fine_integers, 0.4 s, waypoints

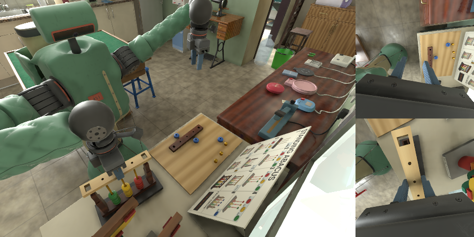R 582 -254 210, 0 0 -100, 95 -32 0, 34. L 527 280 312, 0 0 -100, 86 -51 0, 44. Camera 877 -355 675, -41 58 -70, 81 58 0
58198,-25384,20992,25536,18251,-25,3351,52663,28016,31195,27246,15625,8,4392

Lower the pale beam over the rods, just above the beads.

58180,-25380,18531,25529,18260,-9,2348,52670,28033,31190,27240,15624,-1,4392
